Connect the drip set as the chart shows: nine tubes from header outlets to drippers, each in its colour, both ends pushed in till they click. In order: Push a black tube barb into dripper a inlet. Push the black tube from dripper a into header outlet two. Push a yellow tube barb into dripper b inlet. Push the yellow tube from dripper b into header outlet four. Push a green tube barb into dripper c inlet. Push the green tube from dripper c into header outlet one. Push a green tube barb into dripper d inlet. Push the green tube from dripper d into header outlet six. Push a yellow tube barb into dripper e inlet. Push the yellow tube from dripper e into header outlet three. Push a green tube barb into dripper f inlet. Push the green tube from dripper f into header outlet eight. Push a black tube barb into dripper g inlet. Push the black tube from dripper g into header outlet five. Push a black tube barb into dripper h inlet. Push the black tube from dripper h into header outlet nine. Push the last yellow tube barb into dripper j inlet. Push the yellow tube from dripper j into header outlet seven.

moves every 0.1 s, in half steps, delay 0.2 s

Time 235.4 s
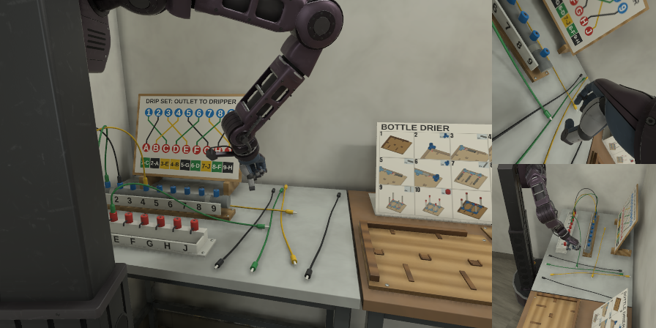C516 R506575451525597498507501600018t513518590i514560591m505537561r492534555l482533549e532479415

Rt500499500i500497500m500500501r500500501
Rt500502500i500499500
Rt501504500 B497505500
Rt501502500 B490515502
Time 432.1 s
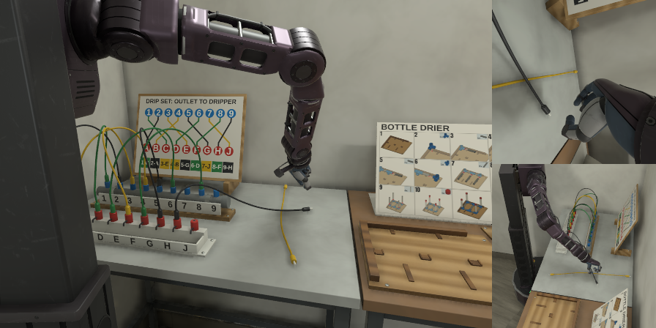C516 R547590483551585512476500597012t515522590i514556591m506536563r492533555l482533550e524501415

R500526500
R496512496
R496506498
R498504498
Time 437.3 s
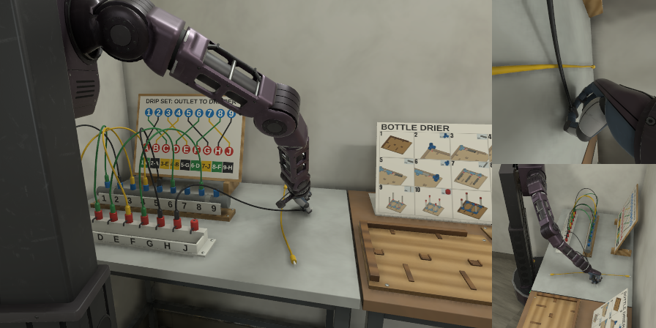C516 R548609485554583514474500597003t515527590i515548591m506538553r491535547l482535543e515523414

Rt501507497i502493496e493514490
Rt500505498i501494497
hold
R498500500500498498500t501507497i501493496e494514492
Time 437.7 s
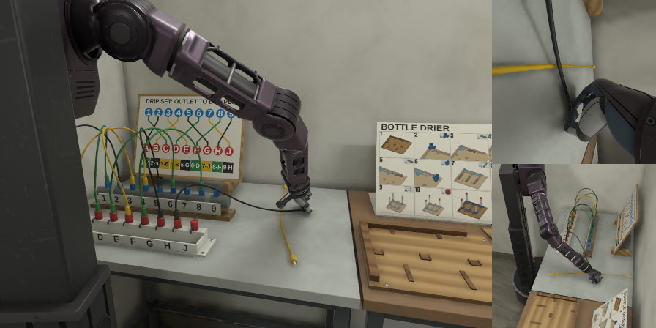C516 R548609485554583514474500597003t515528590i516548591m506538553r491536547l482535543e515525412

Rt501506498i501494497e493516490
hold
Rt500507497i501493496
Ri501494497e494510496
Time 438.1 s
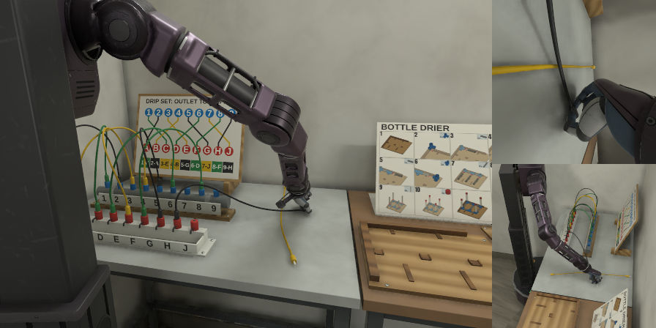C516 R548609485554583515474500597003t515527590i515548591m506538553r491536547l482535542e514527410

Rt500506498
hold
Re494510494
hold
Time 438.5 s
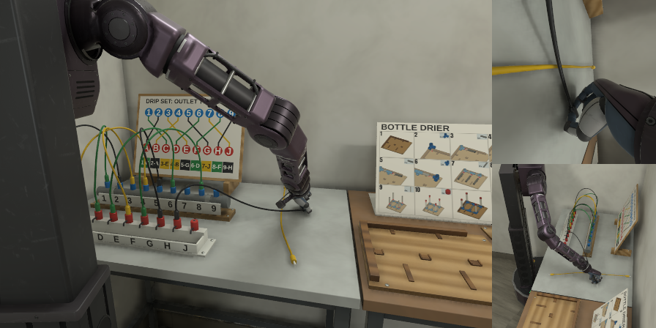C516 R548609485554583515474500596003t514528590i515549591m506538553r491536547l482535542e513528409

Re492512494
R496492500500500500500t501507497i501492496
R492472498498500504500t501505498i501494497
R486450499499500510500e529464476
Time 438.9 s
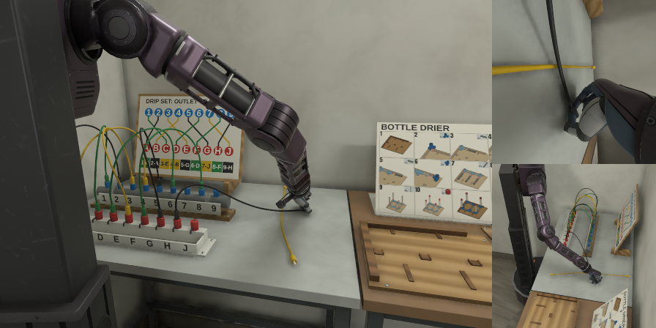C516 R548609485554583515474500597003t514528590i515549591m506538553r491536547l482535542e512530408

R474432498495500518500t500506497e541440477
R460418496494500526500e549414487
R452408495492500535500t501508497i502492496e550394495
R447406493490502539500t501509496i502491495e542388501
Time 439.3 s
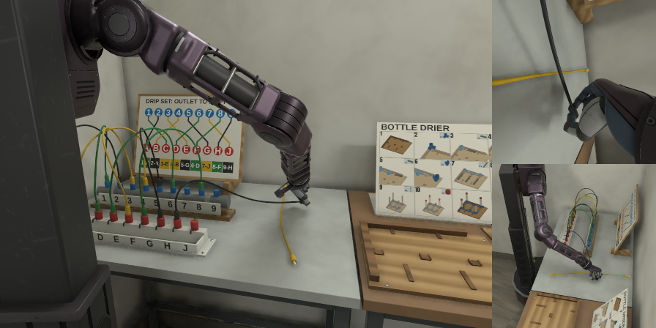C516 R544598485546588513474499597003t515528590i515548592m506538553r491536547l482535542e520518404

R445404493488502541500t501510495i502490494
R443404491488502541500t501511494i501489493
R443402493490502541500t502513494i502488492
R444406495490500541500t502512494i500488492
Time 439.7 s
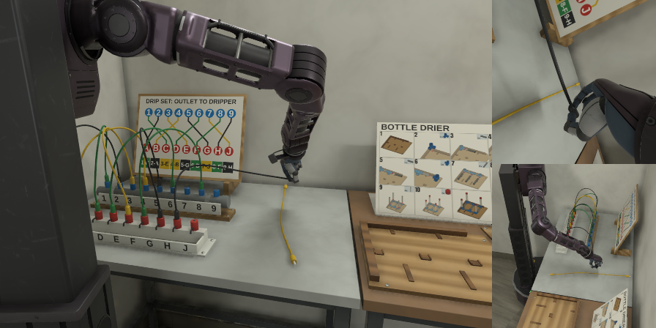C516 R533579484521598506475499597002t514528590i517548591m506538553r491536547l482535542e527497403

R444408495490500541500
R442418496490500541500
R438430498490502541500
R436440496490502541500
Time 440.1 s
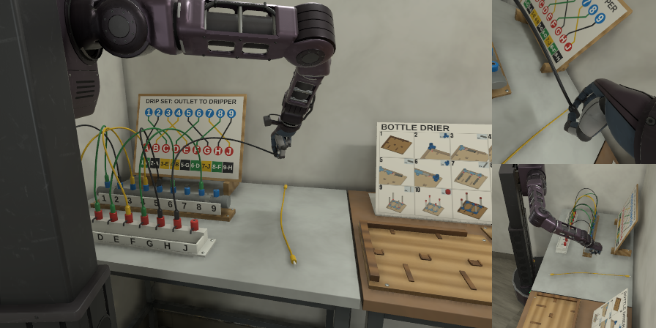C516 R521561482493600500476499597002t515528590i516548591m506538553r491536547l482535542e528484402

R434450496490502539500
R432454496490502539500
R430458494490502541500
R432460494490500541500
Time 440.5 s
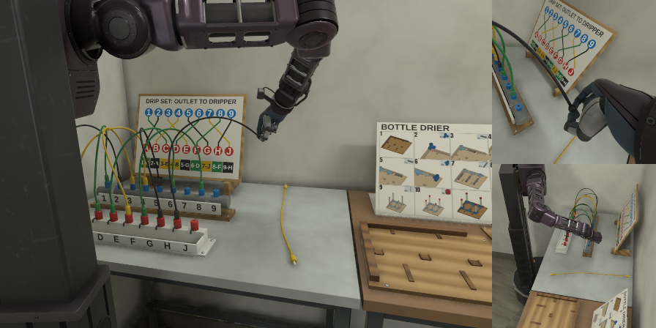C516 R507549481466594493478499597002t515528590i516548591m506538553r491536547l482535542e528480402

R432464494490500541500
R434476496492502539500
R438502496492502535500
R444534495492500533500t502511495i502489493
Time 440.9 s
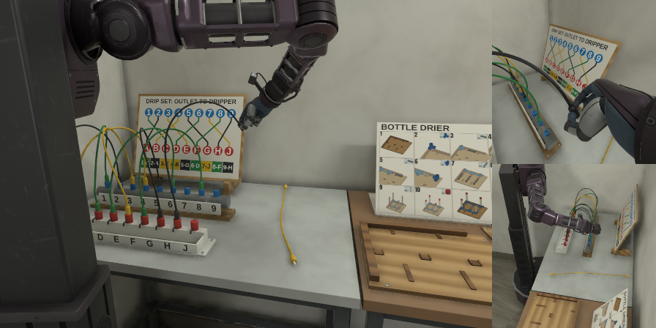C516 R492540479441580488478499598002t515528590i516548591m506538553r491536547l482535542e528481402

R450570497492500531500t501507498i501492496
R456594499494502528500t501504499i500495497
R462602498495502524500
R468598496497500518500t501507497i501493496e470612504
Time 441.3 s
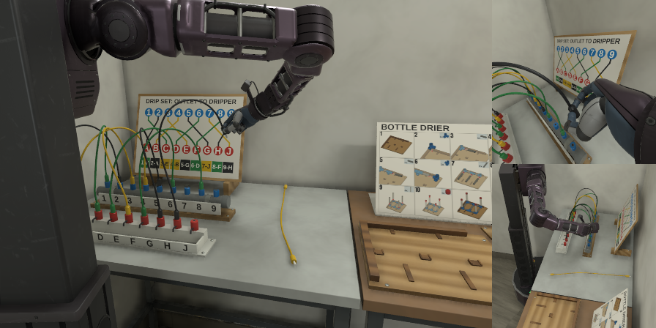C516 R480552479423561484480500598003t515528590i515548591m506538553r491536547l482535542e527496405

R478592497497500510500t501508496i502492495e464608496
R490582497t501510495i502491494e464590494
R496570498t501511495i502490494e466570498
R498554500t501512494i502488493e472552502
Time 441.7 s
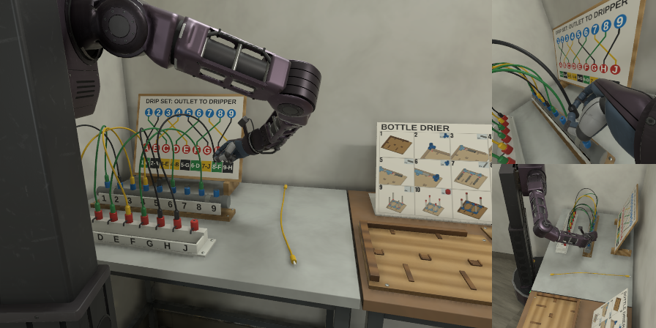C516 R475571478417553483480500598003t515528590i516548591m506538553r491536547l482535542e520518405

R498534500
R498518500i502489493
R498510500t501507497i501492496
R498506500t501505499i500494497
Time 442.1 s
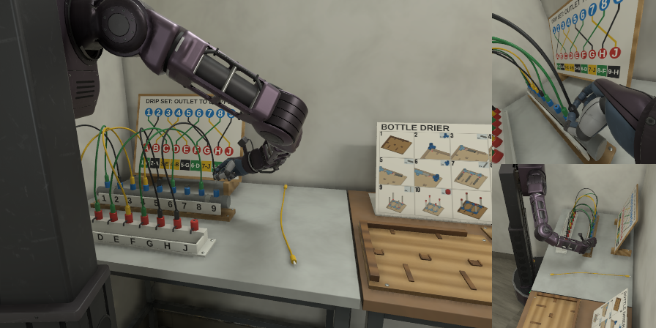C516 R475579478417553483480500598002t515528590i516548591m506538553r491536547l482535542e516525405

R498502500
R498500500t501505498
hold
hold
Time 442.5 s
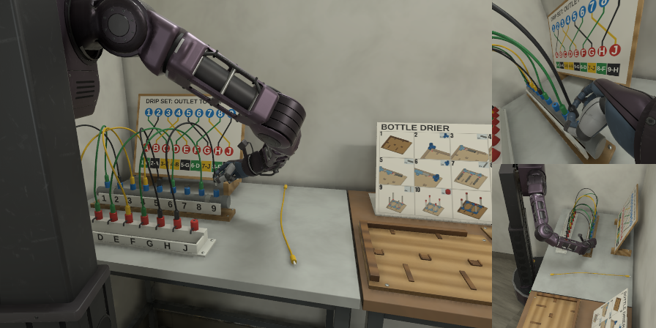C516 R475580478417554483480500598003t515527591i516548592m506538553r491536547l482535542e515526405

hold
hold
hold
hold
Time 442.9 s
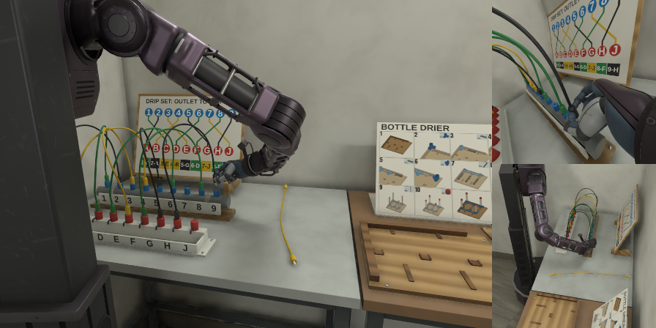C516 R475580478417554483480500598003t515527590i516548592m506538553r491536547l482535542e515526405

hold
hold
R500500500
hold
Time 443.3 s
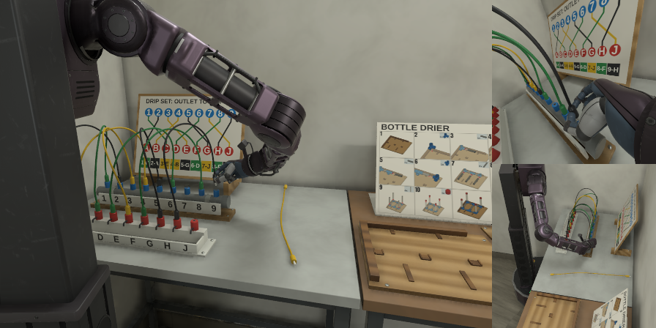C516 R475580478417554483480500598003t515527590i516548592m506538553r491536547l482535542e515526405

R498500500
hold
hold
R498508500499500510500
R498514500499500518500
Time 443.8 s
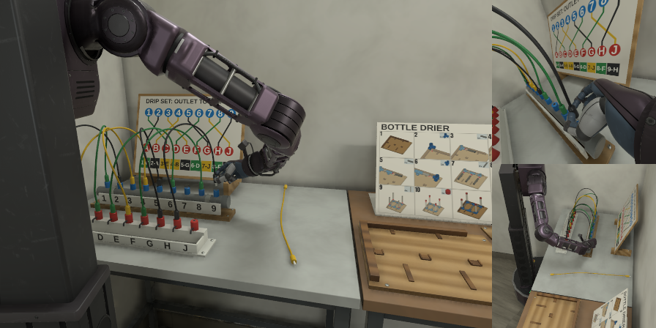C516 R475580478417553483480500598003t515527590i516548592m506538553r491536547l482535542e515526405

R498516502
R498514502
R498514500
R500514498
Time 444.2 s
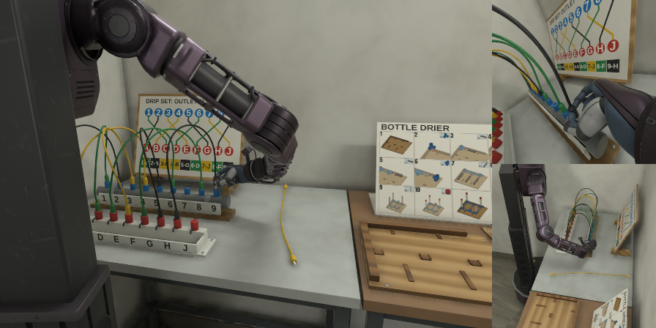C516 R475583478413547483480499598003t515527590i516548592m506538553r491536547l482535542e512531407

R498512498
R498512498t501507497i501493496
R498510496498500500500t501508496i501492495
Rt500509496i501491495
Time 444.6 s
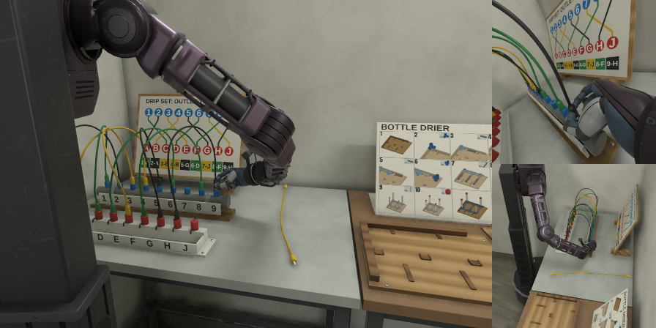C516 R475585478413547483480498598003t516528590i516548591m506538553r491536547l482535542e510532408

Rt500510496i501490494
R500504498t500511495i502488493
Rt501512495
hold
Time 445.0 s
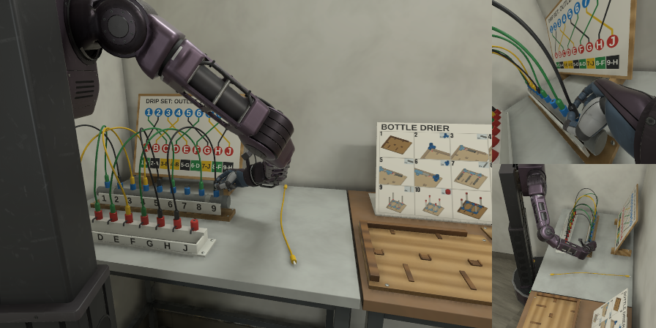C516 R475586478413546483480499598002t516528590i515548591m506538553r491536547l482535542e510533408

Ri501488492
hold
hold
hold
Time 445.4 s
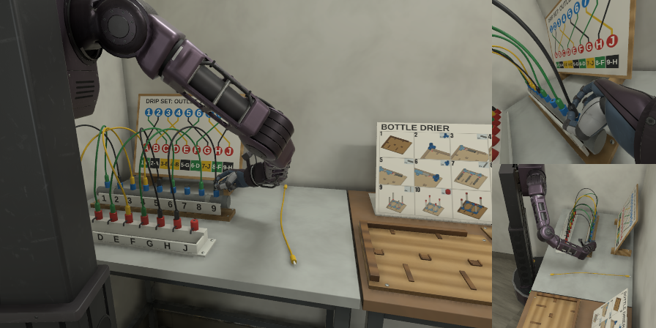C516 R475586478413546483480499598002t517529590i517548591m506538553r491536547l482535542e510533408

R500504494t501517491i503483488
R502506492t501519489i503482486
R502510492
R502512492i504481486
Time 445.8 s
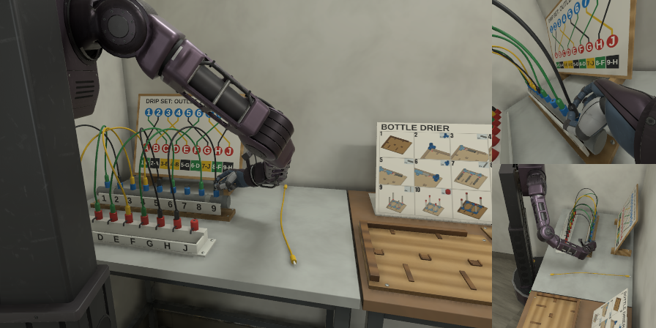C516 R475586478413546483480499598002t516529590i516549591m506538553r491536547l482535542e510533408

R502514492
R502516494
R502518494
R502518496
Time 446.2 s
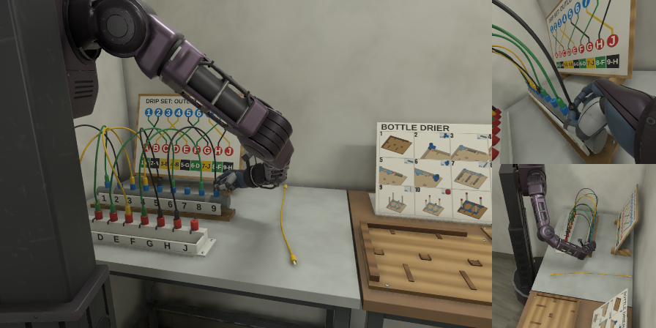C516 R475586478413546483480498598001t517530589i516549591m506538553r491536547l482535542e510533408

R500514498
R500512498
hold
hold
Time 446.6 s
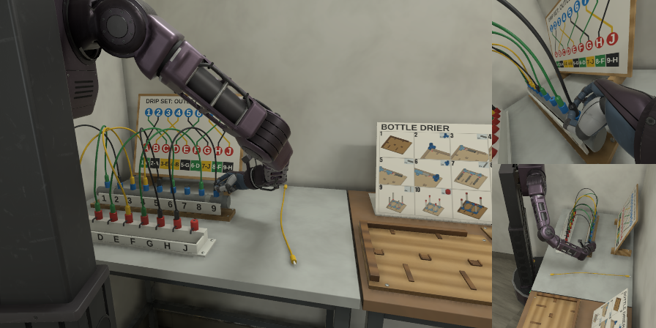C516 R475587478413546483480498598001t517530589i516549591m506538553r491536547l482535542e509534409

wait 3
R500504498
R498498500
R498496500
hold
hold
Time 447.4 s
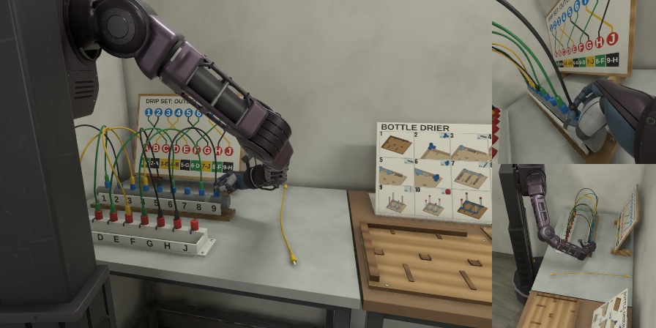C516 R475587478413546483480499598001t516530589i516549592m506538553r491536547l482535542e509533408

hold
Rt501510495i502489494
Rt501500500i500499500
Rt500498500i499502500
R496500498t500496500i499504500
Rt499494501i499507499m500499502r500500501l500500501
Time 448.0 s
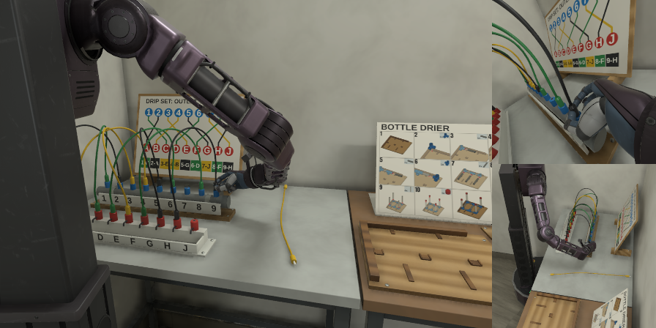C516 R475587478413546483480499598003t516528590i516550592m506538553r491536547l482535542e510533408

Rt499494501i499507500m500500505r500498505l501497503
Rt499497501i499504500m500500506r500499504l500499503
Ri500501500m500500505r500498504l501498505
Ri500499500m500500504r500500504
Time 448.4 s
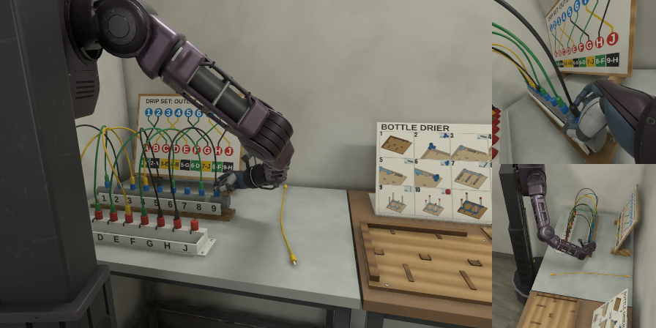C516 R475587478413546483480499598013t515522591i514557592m506537557r492534550l482533545e510533408

Rm500499503r500500504l500499503
hold
Rm500500502l500500501
hold
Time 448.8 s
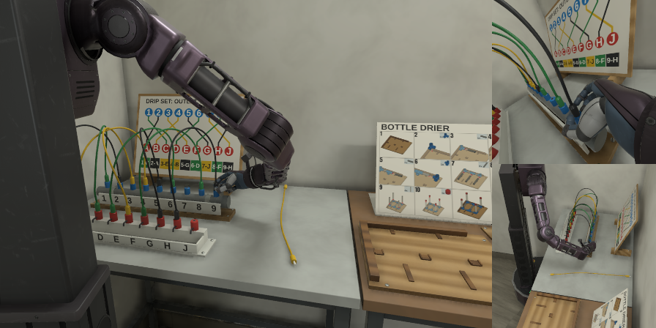C516 R475587478413546483480499598012t514522591i514556592m506536562r492534555l482532549e510533408

R510492503
R528476506
R543464507500502498500l500500501
R546460503498506492500
R542464495495510486500
